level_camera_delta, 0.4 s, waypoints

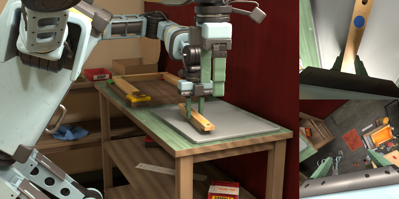R 121 170 775, 0 100 0, 6 0 -100, 110. L 149 398 1317, 0 100 0, 98 0 22, 32. Base. Camera 428, 0 25 97, 100 2 0

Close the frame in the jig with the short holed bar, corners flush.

R500500500 L497425510500506500487 B500500500
